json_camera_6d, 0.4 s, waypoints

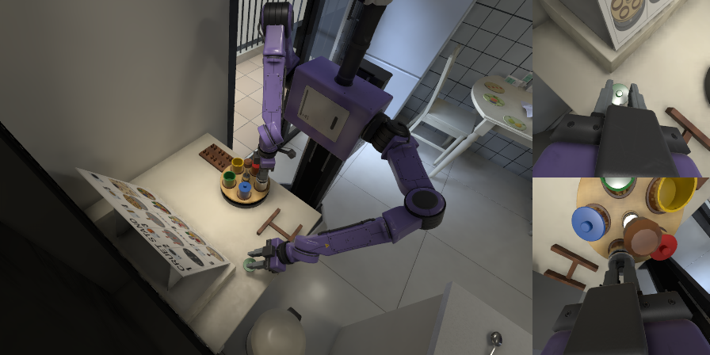R -13 -13 963, -13 60 79, -14 -80 59, 13. L -47 278 829, -80 33 51, 7 -79 62, 30. Base. Camera 885, 14 -60 -79
{"right": {"position": [-0.013, -0.013, 0.963], "rotation": [-0.982, 0.030, -0.189, -0.137, -0.796, 0.589], "gripper": 0.013}, "left": {"position": [-0.047, 0.278, 0.829], "rotation": [-0.601, -0.523, -0.603, 0.065, -0.785, 0.616], "gripper": 0.030}, "base": [0.000, 0.000, 0.000]}

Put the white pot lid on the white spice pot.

{"right": {"position": [-0.014, -0.007, 0.968], "rotation": [-0.981, 0.029, -0.191, -0.137, -0.800, 0.584], "gripper": 0.000}, "left": {"position": [-0.051, 0.292, 0.851], "rotation": [-0.605, -0.523, -0.600, 0.070, -0.786, 0.614], "gripper": 0.030}, "base": [0.000, 0.000, 0.000]}
